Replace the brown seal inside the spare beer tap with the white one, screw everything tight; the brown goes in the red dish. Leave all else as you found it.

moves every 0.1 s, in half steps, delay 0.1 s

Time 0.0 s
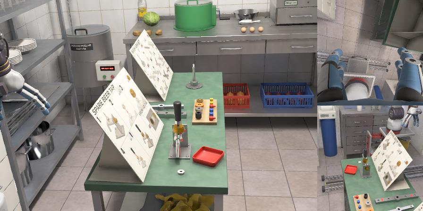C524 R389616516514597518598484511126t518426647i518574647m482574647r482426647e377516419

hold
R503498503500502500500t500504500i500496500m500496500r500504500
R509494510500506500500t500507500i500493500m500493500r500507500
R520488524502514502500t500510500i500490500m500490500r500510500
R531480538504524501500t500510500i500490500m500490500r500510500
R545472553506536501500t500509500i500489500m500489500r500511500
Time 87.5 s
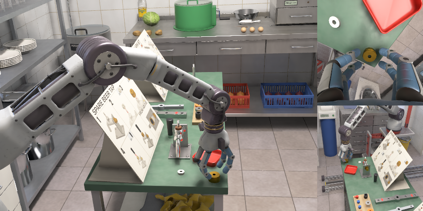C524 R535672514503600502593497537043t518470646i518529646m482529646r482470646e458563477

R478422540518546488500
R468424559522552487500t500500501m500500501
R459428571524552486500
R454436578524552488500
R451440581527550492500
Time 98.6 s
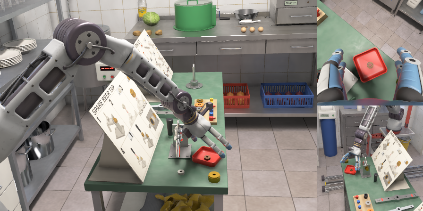C524 R537668547547582532556500417126t518426647i518573647m482574647r482426647e448556486

R500498500t500508500i500498500m500498500r500502500
R500492500t500512500i500494500m500494500r500506500
R500484500498496500500t500512500i500491500m500491500r500509500
R500476502496494501500t500509499i500490499m500489499r500511499
R500466502495492503500t500506499i500489499m500490499r500511499
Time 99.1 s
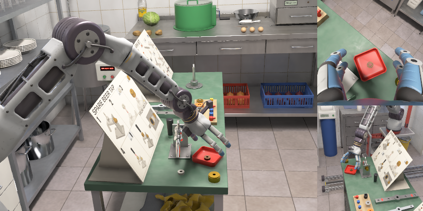C524 R537665547547583532558499419110t518438647i518564647m482565647r482435647e447555485

R498458502493488504500t500505500i500489500m500490500r500511500
R498450502493484504500t500504500i500489500m500490500r500511500
R498438502493482504500t500505500i500489500m500489500r500511500
R493430497491478506500t500506500i500489498m500489500r500512499
R483432489489472507500t500507500i500488494m500489496r500512495
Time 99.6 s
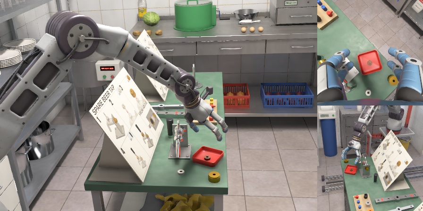C524 R535651547539586532569496428085t518447647i518548646m482549647r482452646e444549482

R471440482487468507500t500508500i500488489m500488491r500512490
R459450472487466507500t500508499i500489487m500488487r500511487
R449468466490468509500t500509495i500490489m500489487r500510488
R441492458492470508500t500509492i500490494m500490492r500510493
R437518457491470506500t500509489i500495498m500490496r500509497
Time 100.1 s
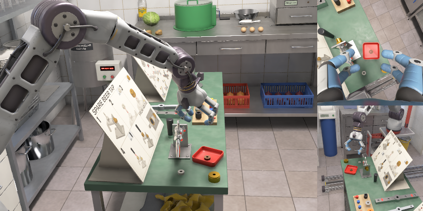C524 R524641539525591532587494451054t518460642i518530631m482531632r482470631e438541475

R441538458491470506500t500509488i500497499m500497499r500503499
R449552465494470508500t500510492i500496500m500496500r500503500
R456562469494470508500t500508496m500498500r500502500
R464566475495472507500t500507499i500497500
R476572485495474507500t500496503i500497499m500497499r500503499
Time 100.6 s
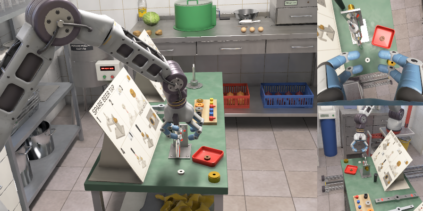C524 R511655531511594532597496476035t518473631i518524631m482524631r482476631e438540473

R486570491497476505500t500503500i500499500m500499500r500501500
R491562496499478504500
R495550497498484502500t500505498i500501500r500499500
R498542500498488502500
R498532500498490502500
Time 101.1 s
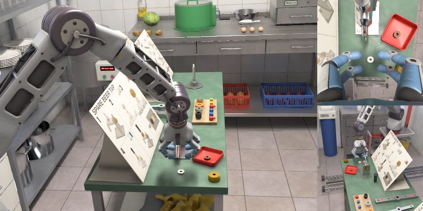C524 R508670529503595531600499493032t518476631i518524630m482523631r482476630e445548476

R500524500500492502500
R500516500
R500508500500498500500
hold
hold
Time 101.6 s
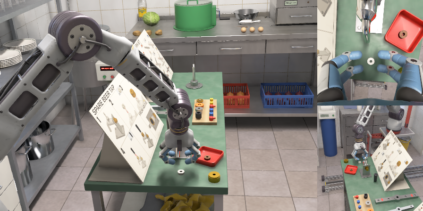C524 R508673529501595531600500497032t518476631i518524630m482523631r482476630e447550477

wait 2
R501510504
R501522506
R501536506
R501542504
R500536502
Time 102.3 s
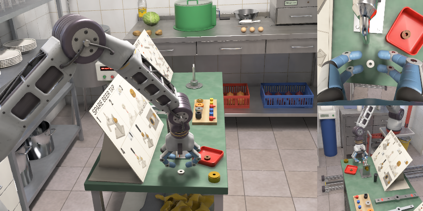C524 R509680530501595531600500497032t518476631i518524630m482523631r482476630e450554479

R500524500
R500516500
R498514500
R500508500
hold
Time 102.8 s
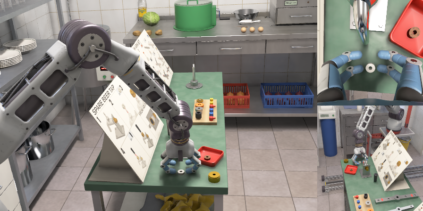C524 R509684531501595531600500497032t518476631i518524630m482523630r482476630e452556480

Rm500501500
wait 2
Rt500503500i500497501m500497501r500503501
R500502500t500505500i500495501m500496501r500504501
Ri500495500r500505500
Ri500494499m500495500r500505500
R500502500500502502500t500502500i500494499m500495500r500505500
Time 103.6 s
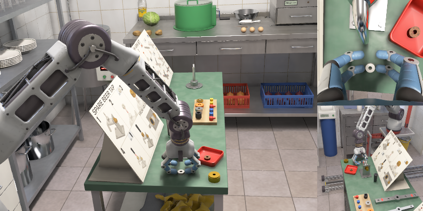C524 R509684531501595531600500497022t518481631i518519631m482519630r482481630e452556480

Rt500502500i500495500r500505501
Rt500503499i500495500m500500501r500500501
Rt500504500i500495500r500499500
Rt500504500m500501500
R500502500500502500500t500504500i500497500
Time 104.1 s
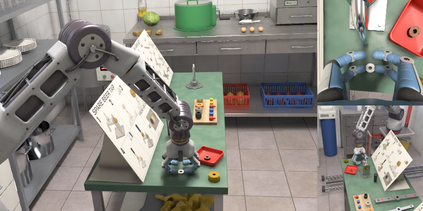C524 R509684530500595531600501496010t518486631i518512630m482517630r482482631e452556480

Rt500504500
Rt500499500m500499500r500501500
Rt500500499i500497498m500496499r500504498
Rt500500498i500496497m500495498r500506498
R500502500500502500500t500502498i500495498m500494498
R500500500t500502499
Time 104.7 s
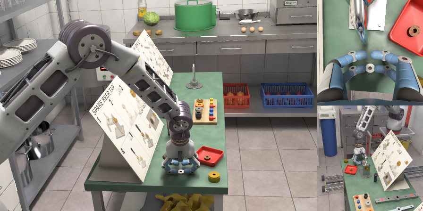C524 R509684530501595531600501495004t518488629i518508629m482517630r482483630e452556480

R500492502
R500480502r500505498
R502460500500508500500
R502442500500516500500
R504418501498524500500
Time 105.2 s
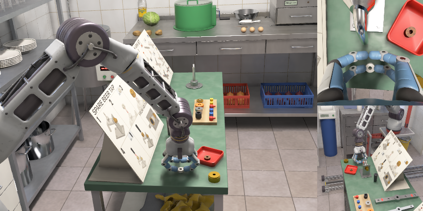C524 R509678530502595531600501490000t518489629i518505628m482516630r482483630e448552478

R507404503496532501500
R509392510496538501500
R508392525498542500500
R508404552498546500500
R507422574498548498500
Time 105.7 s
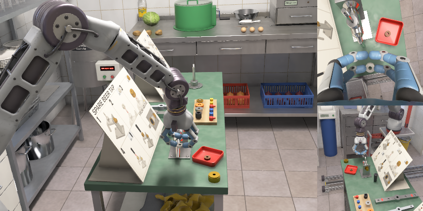C524 R511653534511596527592501460000t518489629i518505628m482516630r482483630e437541476

R506448591500544498500
R505466593502540498500
R507490583502534498500
R504504563502528498500
R504512536502520498500
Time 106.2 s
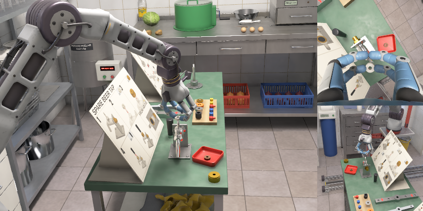C524 R512643555521595521572500431000t518489629i518505628m482516630r482483630e434545487

R502516516502512500500
R501510504502506500500
hold
hold
hold
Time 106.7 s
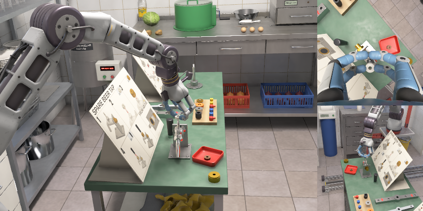C524 R513645558523595521566500425000t518489629i518505628m482516630r482483630e435546489

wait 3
R498508500
R498514500
R498522500
R500522500
R500524500
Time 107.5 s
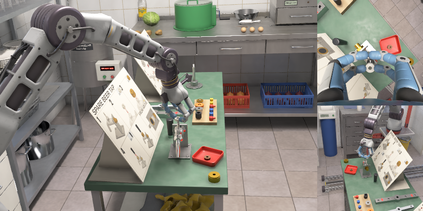C524 R513649558523595521566500425000t518489629i518505628m482516630r482483630e435547490

R500522500
R500522500
R500524500
R500522500
R500518500
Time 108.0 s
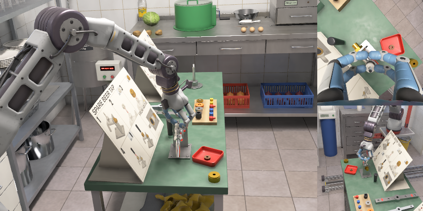C524 R513655558523595521566500425000t518489629i518505628m482516630r482483630e437550491

R500510500
hold
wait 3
Rt500497501i500504501m500498499r500503499
Rt500492501i500512502m500503500r500498500
R500500500500498498500t500488502i500517503m500507501r500494501
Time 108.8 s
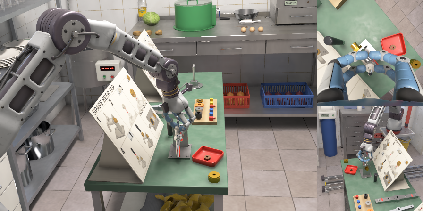C524 R513656558523595521566500425006t518487630i518508629m482517630r482483630e437550491

Rt500489501i500515501m500508501r500493500
R500500500
Ri500505500m500503500r500497500
R500498500
R500488500
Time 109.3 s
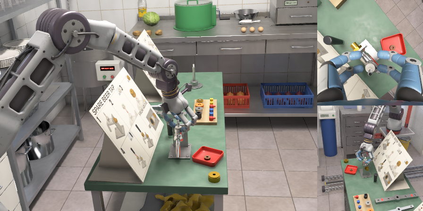C524 R513656558523595521567500426032t518476631i518524631m482524630r482476630e437550491

R500476500
R500458500
R500448502
R500452500
R500468500500502502500
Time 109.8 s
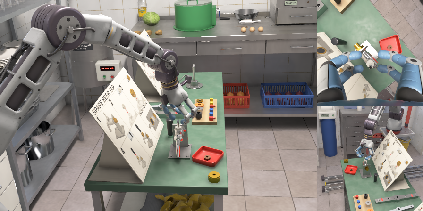C524 R513646558523595521567500426032t518476631i518524631m482524630r482476630e434546489

R502484500
hold
R500500500
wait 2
Rt500495506i500506506m500506506r500494506
Rt500483514i500521515m500521515r500479515
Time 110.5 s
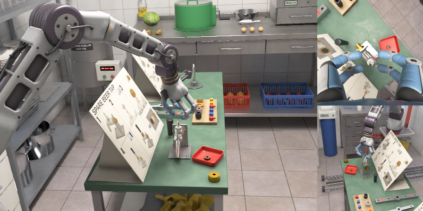C524 R513644558523595521566500425034t518475632i518525632m482525631r482475632e434546489

Rt500467517i500539517m500539517r500461517
Rt500460511i500543510m500543510r500457510
Rt500470503i500530502m500530502r500470502
Rt500481498i500515498m500515498r500485498
hold
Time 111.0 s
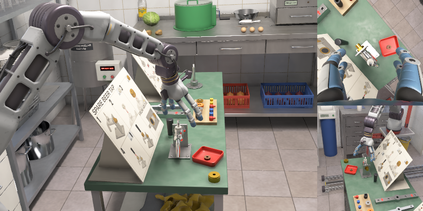C524 R513644558523595521566500425126t518430647i518572647m482572647r482428647e434546489

Rt500496499
Rt500505500i500499500m500498500r500502500
R500494500498496500500t500510500i500495500m500494500r500506500
R502484498496492499500t500512500i500491500m500491500r500509500
R505472493494484499500t500510500i500490500m500490500r500510500
R509466486492474500500t500507500i500489500m500489500r500510500
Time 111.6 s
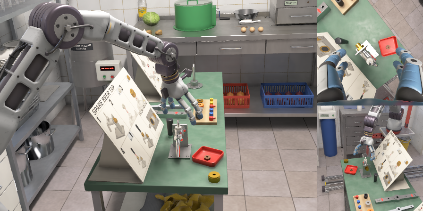C524 R513642558522596519571498429111t518438647i518565647m482565647r482435647e434545488

R519472467488464501500t500506500i500489500m500489500r500511500
R527484449484456500500t500504500i500489500m500489500r500511500
R536502432484452502500t500504500i500489500m500489500r500511500
R540518423484452502500t500505500i500489500m500488500r500511500
R544530416484452504500t500507500i500489500m500488500r500512500
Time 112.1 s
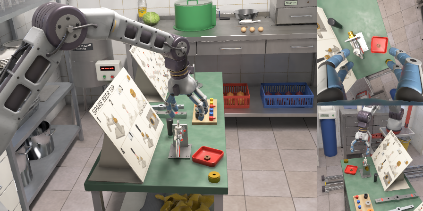C524 R520639544515598514592491461087t518446647i518549647m482549647r482451647e439546483

R542538414486452503500t500508500i500489500m500488500r500512500
R544546414487452505500t500508500i500489500m500488500r500512500
R540548415487452505500t500508500i500488500m500489500r500512500
R538558424487452505500t500508500i500495500m500495500r500505500
R534562433489452505500t500508500i500495500m500496500r500505500
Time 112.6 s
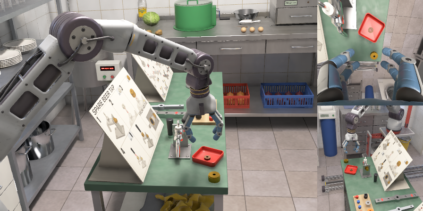C524 R530651522507600507600493504060t518458647i518534647m482533647r482467647e450552477

R528570451491454506500t500509500i500497500
R518570463491456506500t500501499i500497499m500497499r500503499
R512564479493464506500t500505499i500489498m500490498r500510498
R506552488495472503500t500502500i500499500m500499500r500501500
R503538497497482503500t500505500
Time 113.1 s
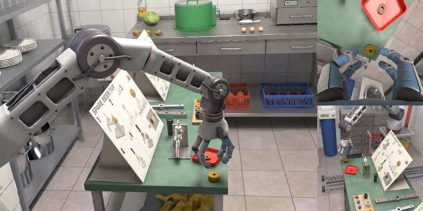C524 R535668513500600501592499538044t518466646i518527646m482526646r482474646e458563477

R500524500498490500500t500501500i500501500m500501500r500499500
R500512500500496500500t500502500i500502500m500502500r500497500
R498504500500498500500r500498500
hold
hold
